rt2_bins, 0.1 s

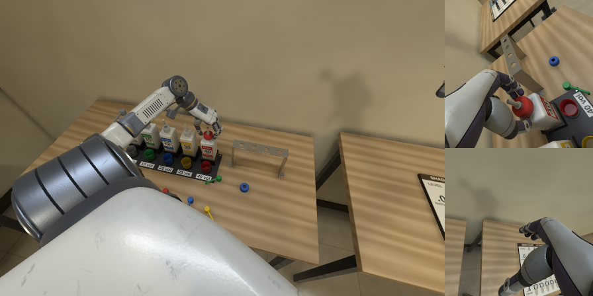R 624 -25 573, 0 0 -100, 100 0 0, 96, tips 15 -12 123, 21 106 124, 4 106 125, -13 107 122, -28 104 102. L 444 460 186, 1 -1 -100, -53 84 -2, 44, tips 15 -17 124, 24 -76 125, 7 -76 126, -10 -40 60, -22 -41 54. Base. Head 44 52. Camera 104 53 774, 44 42 -79, 69 -72 0

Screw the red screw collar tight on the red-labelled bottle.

0 128 128 128 128 128 128 0 128 128 128 128 128 128 128 128 128 128 128 128 128 128 128 128 128 128 127 128 170 138 128 128 128 128 128 128 128 128 128 128 128 128 128 128 128 128 128 128 128 128
